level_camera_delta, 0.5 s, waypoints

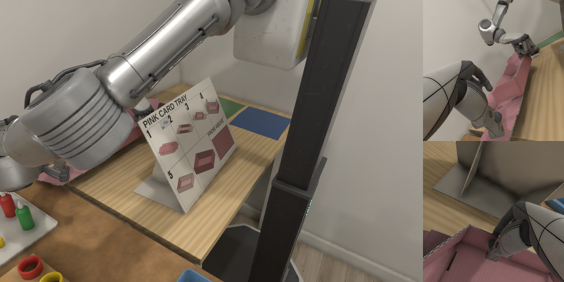R -217 541 915, -8 99 9, 78 12 -61, 0, tips 19 44 122, 19 58 123, 7 49 67, -11 47 60. L -372 513 657, -1 85 53, 3 53 -85, 30, tips 14 -18 122, 17 -83 124, 7 -47 81, -11 -43 72. Base. Camera 630, 4 54 84, 100 -7 0

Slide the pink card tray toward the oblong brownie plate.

R517500529500500500500t501512494i502488494m500500500r500499500 L500500500500500500501t500500500i500500500m500500500r500500500 B500500500
